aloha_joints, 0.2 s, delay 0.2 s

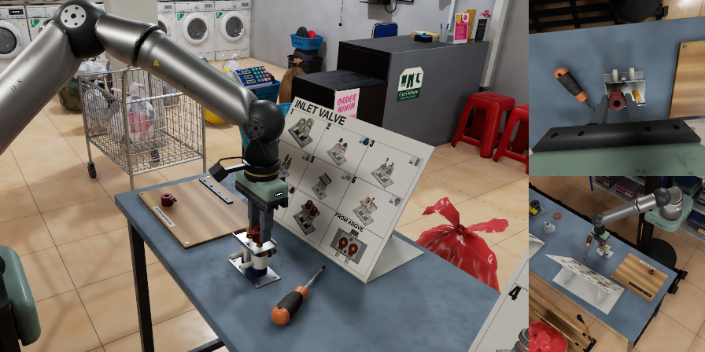R joints 78 46 -54 92 40 63 -53, -182 -509 98, 0 0 -100, 100 0 0, 29. Torso joints 514. Base. Camera -825 -73 582, 74 -51 -43, -56 -83 3
[1.361, 0.796, -0.945, 1.612, 0.706, 1.107, -0.924, 0.26, 0.514, 0.000, 0.000, 0.000]

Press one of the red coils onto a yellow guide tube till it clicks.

[1.372, 0.815, -0.925, 1.621, 0.722, 1.080, -0.934, 0.01, 0.514, 0.000, 0.000, 0.000]
